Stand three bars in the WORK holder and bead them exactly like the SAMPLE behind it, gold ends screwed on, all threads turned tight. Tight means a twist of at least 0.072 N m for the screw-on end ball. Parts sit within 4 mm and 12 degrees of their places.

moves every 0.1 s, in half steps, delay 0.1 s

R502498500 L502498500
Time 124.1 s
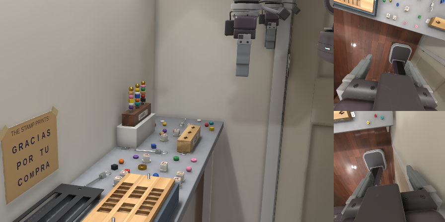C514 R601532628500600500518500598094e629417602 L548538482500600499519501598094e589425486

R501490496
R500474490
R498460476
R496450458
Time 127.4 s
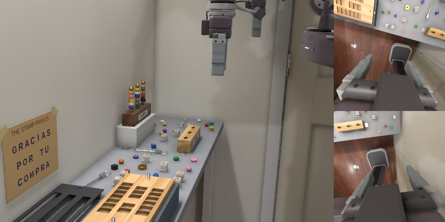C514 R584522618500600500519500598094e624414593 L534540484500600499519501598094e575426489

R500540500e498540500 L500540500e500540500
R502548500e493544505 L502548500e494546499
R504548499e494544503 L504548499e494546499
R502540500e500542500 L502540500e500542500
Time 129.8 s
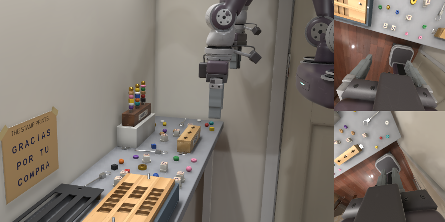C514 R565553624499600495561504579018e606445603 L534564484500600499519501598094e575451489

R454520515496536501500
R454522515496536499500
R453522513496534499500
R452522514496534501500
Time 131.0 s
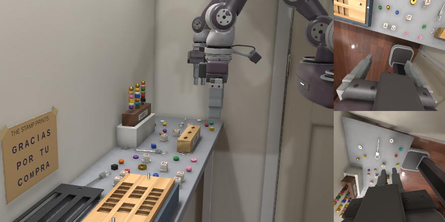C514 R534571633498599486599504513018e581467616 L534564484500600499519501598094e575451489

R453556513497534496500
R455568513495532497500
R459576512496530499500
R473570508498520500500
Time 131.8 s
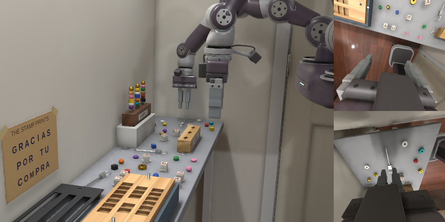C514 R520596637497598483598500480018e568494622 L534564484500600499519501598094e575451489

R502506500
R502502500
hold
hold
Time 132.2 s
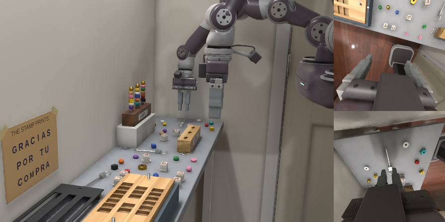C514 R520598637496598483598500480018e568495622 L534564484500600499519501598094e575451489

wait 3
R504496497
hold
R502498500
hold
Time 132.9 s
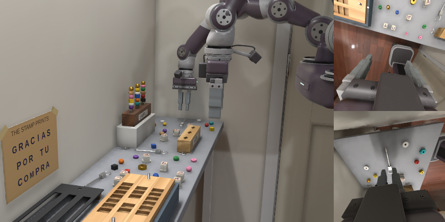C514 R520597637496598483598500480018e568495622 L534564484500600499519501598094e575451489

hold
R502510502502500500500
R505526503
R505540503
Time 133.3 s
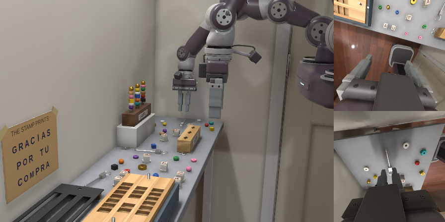C514 R520599637497599484598500480018e568496622 L534564484500600499519501598094e575451489

R502546502
R502538500
R502524500
R502514500
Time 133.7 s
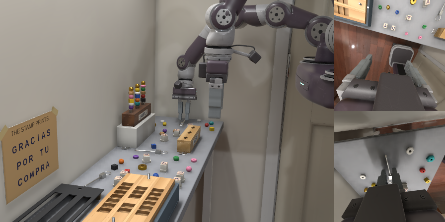C514 R521609638497599484598500480018e567503623 L534564484500600499519501598094e575451489

R502510500
R502506500
R502504500
hold
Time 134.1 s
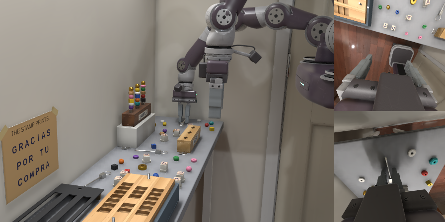C514 R521611638497599484598500480018e567506623 L534564484500600499519501598094e575451489

R502498498
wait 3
R502500500
R502504500
R502506500
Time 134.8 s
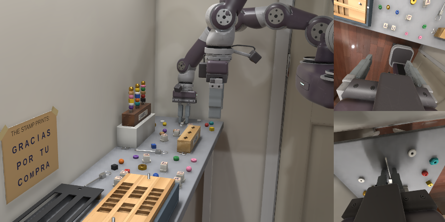C514 R521611638497599484598500480017e567506623 L534564484500600499519501598094e575451489

R502498500
hold
hold
hold
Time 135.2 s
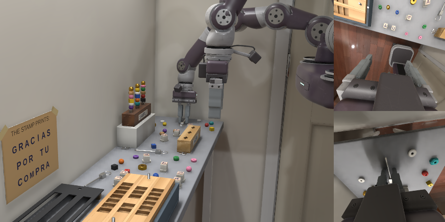C514 R521611638497599484598500480018e567506623 L534564484500600499519501598094e575451489

hold
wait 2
R502498498500500500482
hold
hold
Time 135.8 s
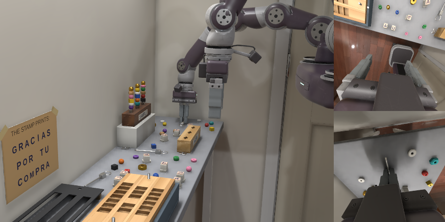C514 R521611638497599484598500480002e567506623 L534564484500600499519501598094e575451489

hold
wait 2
R502478498500498500500
R501458494502496502500
R503440479507490503500
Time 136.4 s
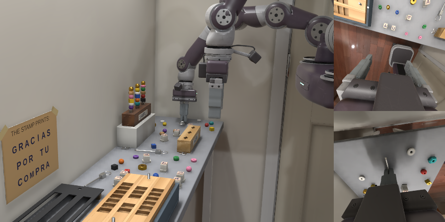C514 R520608638496599484598501481002e567505623 L534564484500600499519501598094e575451489

R506432463513482506500
R505438455520476509500
R506454450520474509500
R504466447518472511500
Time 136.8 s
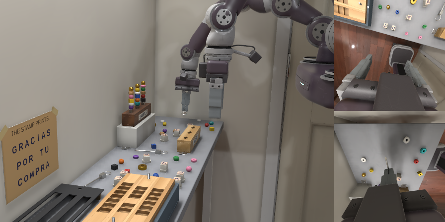C514 R522595628491600497600509498002e569485613 L534564484500600499519501598094e575451489

R504472447516472514500
R504474447515474516500
R504476447513474518500
R504480447511472521500
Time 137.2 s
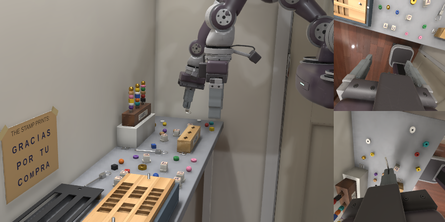C514 R522590618481598505597518518002e571477605 L534564484500600499519501598094e575451489

R502482445509472521500
R502484445507474519500
R501484443509474519500
R503486441511474521500
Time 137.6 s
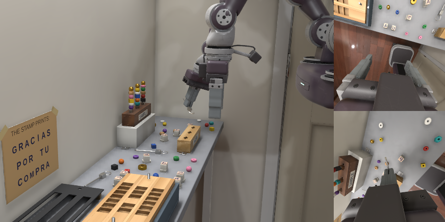C514 R522586606465593506587530539002e574472597 L534564484500600499519501598094e575451489

R503486441515474520500
R503488443519474517500
R504490445521476515500
R504490447522478513500
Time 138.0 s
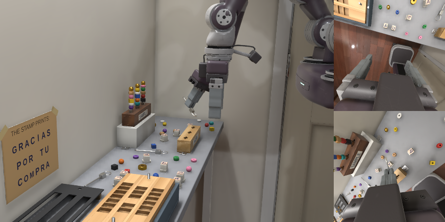C514 R523584593450586510573535559002e576469588 L534564484500600499519501598094e575451489

R504490447524478512500
R506492444524478510500
R506494444524478510500
R504494445526478512500
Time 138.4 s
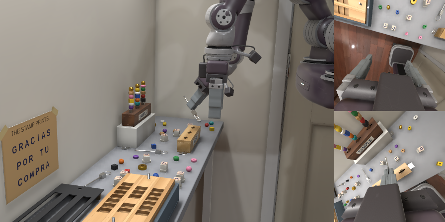C514 R523582581441579516558528576002e576470576 L534564484500600499519501598094e575451489

R506494444526478512500
R505494443524478512500
R505498443524478514500
R503500443524480514500
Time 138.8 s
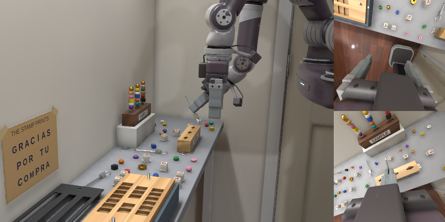C514 R524581568431569520542516589002e577473563 L534564484500600499519501598094e575451489

R506500444524480514500
R505502451522482513500
R504506461518486509500
R504506475509490507500
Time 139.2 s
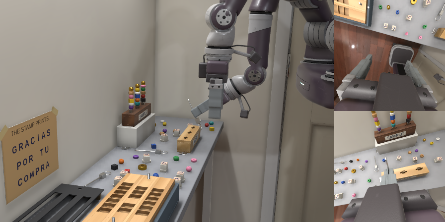C514 R525582555421558522527502596002e580481549 L534564484500600499519501598094e575451489

R504506487505494505500
R501508494
R502508498
R502506500500500500500
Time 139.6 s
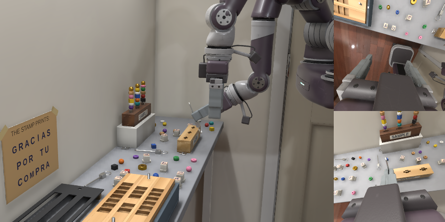C514 R525584553419555521525500597002e580484546 L534564484500600499519501598094e575451489

R502504502
R502502502
R502502502
hold
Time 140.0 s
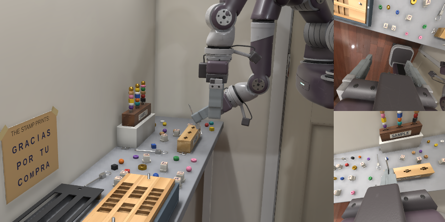C514 R525585553419555521525500597002e580485546 L534564484500600499519501598094e575451489

R502498502
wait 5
R503498504
hold
hold
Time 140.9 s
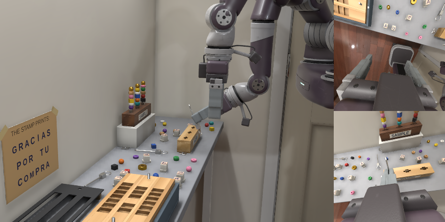C514 R525585553419555521525500597002e580485546 L534564484500600499519501598094e575451489

hold
R498496502501500508500
R492494503505500517500
R488492504506500525500
R487494506507500529500
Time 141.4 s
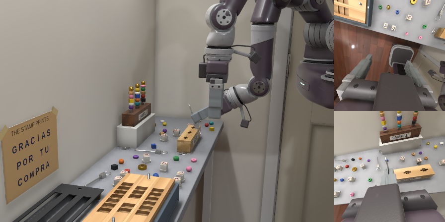C514 R524585553416550522525500597002e579488545 L534564484500600499519501598094e575451489

R487494506507500529500
R487494506507500529500
R489496506506500527500
R493500505506500525500
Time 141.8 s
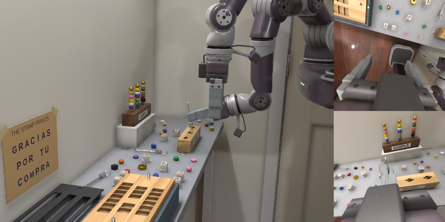C514 R520584554408530524525500597002e578498543 L534564484500600499519501598094e575451489

R496502503505500517500
R498504502502500510500
R500506502501500504500
R502504502
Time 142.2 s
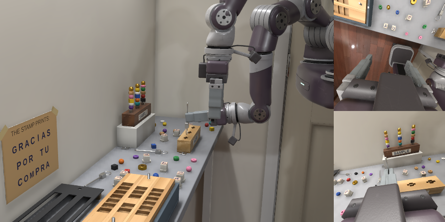C514 R519584555405516525526500597002e577507542 L534564484500600499519501598094e575451489

R502502502
R502502502
hold
hold
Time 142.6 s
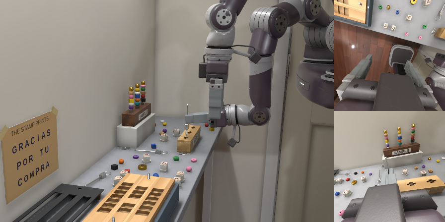C514 R519586555405516525526500597002e577508542 L534564484500600499519501598094e575451489

hold
R502500502
R502504500
R502508500500498500500
R502510500
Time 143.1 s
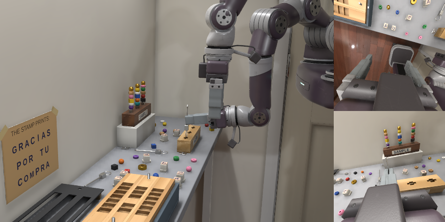C514 R518587555404516525525500597002e577510542 L534564484500600499519501598094e575451489

R502510502
R502510502
R500516502
R500498502500500498500
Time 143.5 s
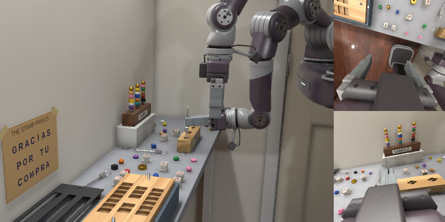C514 R518589555404515524525500597002e577512542 L534564484500600499519501598094e575451489

hold
hold
hold
hold
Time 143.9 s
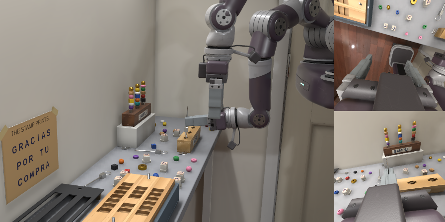C514 R518588555404515525525500597002e577511542 L534564484500600499519501598094e575451489

hold
R500494502
R502488502
R502490502
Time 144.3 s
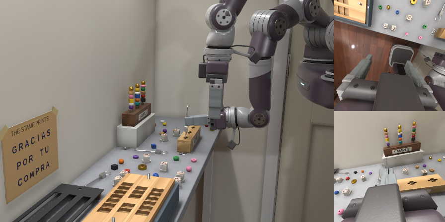C514 R518587555404515524525500597002e577510542 L534564484500600499519501598094e575451489

R502494502
hold
R502496502
hold
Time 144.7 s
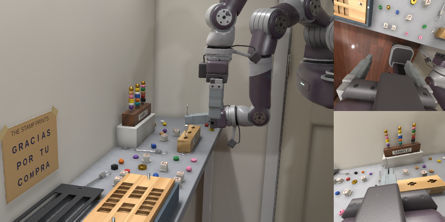C514 R518586555404515525525500597002e577509542 L534564484500600499519501598094e575451489

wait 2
R504500501
R504502501
R504504501
R504508501
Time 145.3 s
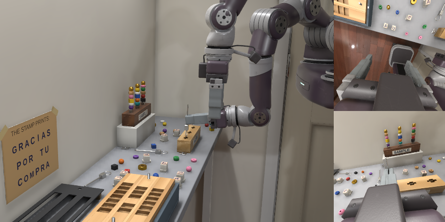C514 R519586555404515525525500597002e577509542 L534564484500600499519501598094e575451489

R504510501
R502510502
R502514502
R500498502500500498500
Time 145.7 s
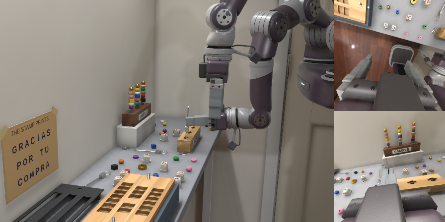C514 R519587555404513525525500597002e577512541 L534564484500600499519501598094e575451489

R500500502
hold
hold
hold
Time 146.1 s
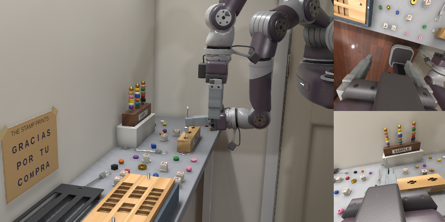C514 R519588555404515525525500597002e577511542 L533564484500600499519501598094e575451489

hold
R502494502500500498500
R502490502
R502488502
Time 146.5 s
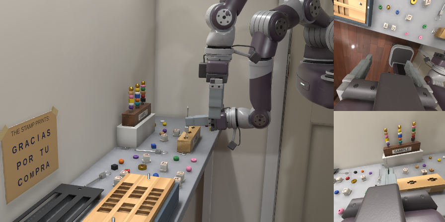C514 R519587555404516525525500597002e577509542 L534564484500600499519501598094e575451489

R502488502
R502492502
R502496502
R502496502
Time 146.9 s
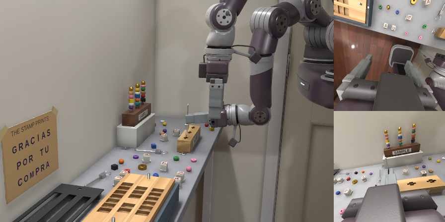C514 R519585555404516525525500597002e577508542 L534564484500600499519501598094e575451489

hold
hold
hold
R500500502
R496504503498502500500
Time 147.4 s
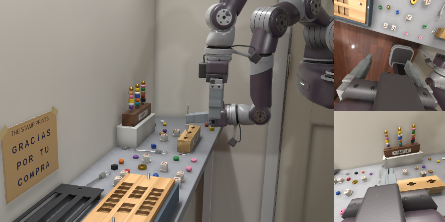C514 R519585555404516525525500597002e577508542 L534564484500600499519501598094e575451489

R496508503
R500508502
R502508502
R502510502
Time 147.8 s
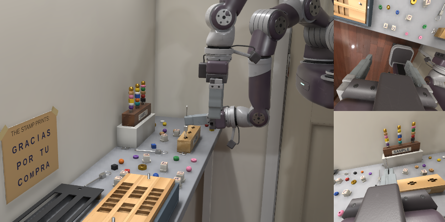C514 R518587555405516525526501597002e577510542 L534564484500600499519501598094e575451489

R502510502
R502514502
R500500502
hold
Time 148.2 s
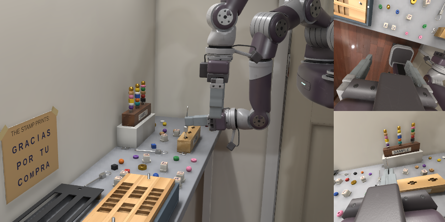C514 R518587555404513526526501597002e577512542 L534564484500600499519501598094e575451489

R500500502500500498500
hold
hold
hold
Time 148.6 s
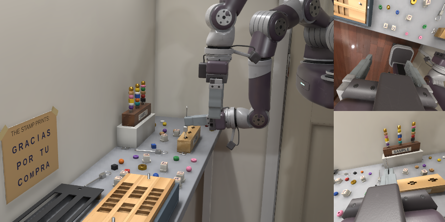C514 R518587555404515526526501597002e577511542 L534564484500600499519501598094e575451489

R502494502
R502488502
R502486502
R502490502500500500500
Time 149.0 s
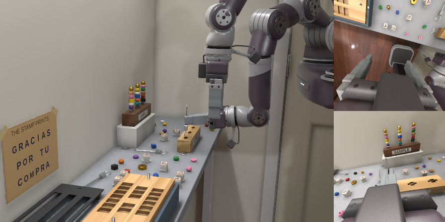C514 R518586555405515525526501597002e577509542 L534564484500600499519501598094e575451489

hold
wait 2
R504500501
R510502500
R512502498
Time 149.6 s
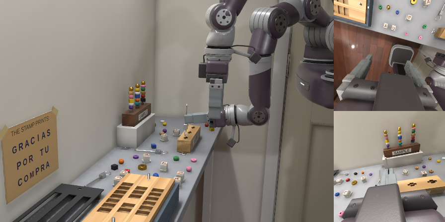C514 R518586555405516525526500597002e577508542 L534564484500600499519501598094e575451489

R508506499
R502510502
R502510502
R502510502500498500500
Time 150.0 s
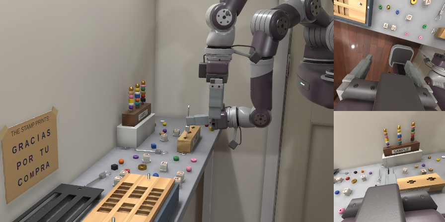C514 R519587555405515525526500597002e578510541 L534564484500600499519501598094e575451489

R502514502
R502498502500500498500
hold
hold
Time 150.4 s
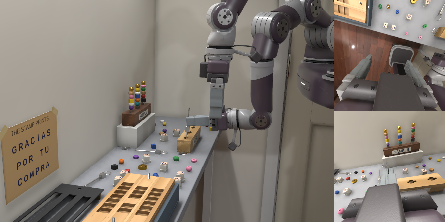C514 R519587554404514525525500597002e578511541 L534564484500600499519501598094e575451489

hold
hold
hold
R502494502500500498500
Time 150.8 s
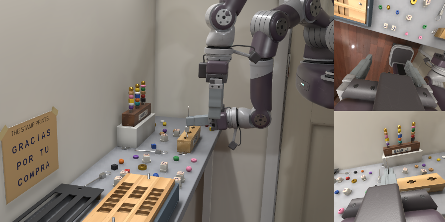C514 R519587555404515525525500597002e578511541 L534564484500600499519501598094e575451489

R500488502
R502486502
R502490502
hold
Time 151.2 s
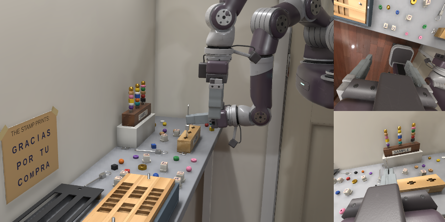C514 R519586555405516525525500597002e578508541 L534564484500600499519501598094e575451489

hold
hold
R500498502
R496500503500500502500
R492502503
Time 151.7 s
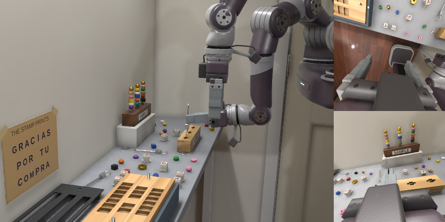C514 R519585555404516525525500597002e578508542 L534564484500600499519501598094e575451489

R494506503
R500508502
R502508502
R502508502
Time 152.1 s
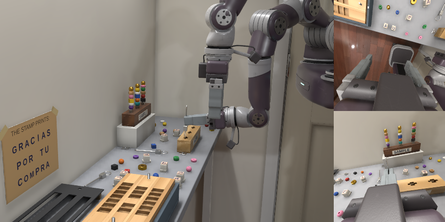C514 R518587555404515525525500597002e577510542 L534564484500600499519501598094e575451489

R502510502
R502514502
R500500502500500498500
hold
